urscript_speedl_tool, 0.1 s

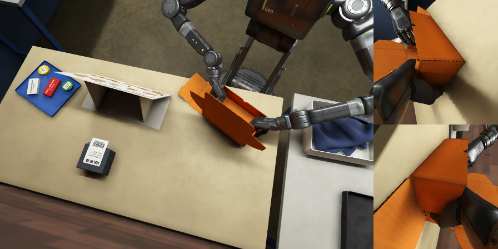R 96 988 424, -48 64 -60, 78 0 -62, 0, tips 13 40 123, 20 52 125, 5 51 125, -13 50 121, -27 51 109. L 286 994 281, -37 81 -46, 78 0 -62, 6, tips 22 -38 123, 21 -58 124, 4 -60 124, -12 -60 122, -27 -61 109. Base. Camera 1818, -2 95 32, 100 2 0

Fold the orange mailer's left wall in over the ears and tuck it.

speedl(in_tool([0.000, 0.000, 0.000, 0.00, 0.00, 0.00]), a=5) # right
rq_move(255) # right
set_thumb([0.000, 0.000, 0.000]) # right
set_index([0.000, 0.000, 0.000]) # right
set_middle([0.000, 0.000, 0.000]) # right
set_ring([0.000, 0.000, 0.000]) # right
set_little([0.000, 0.000, 0.000]) # right
speedl(in_tool([0.000, 0.000, 0.000, 0.00, 0.00, 0.00]), a=5) # left
rq_move(240) # left
set_thumb([0.000, 0.000, 0.000]) # left
set_index([0.000, 0.000, 0.000]) # left
set_middle([0.000, 0.000, 0.000]) # left
set_ring([0.000, 0.000, 0.000]) # left
set_little([0.000, 0.000, 0.000]) # left
set_base([0.000, 0.000, 0.00])
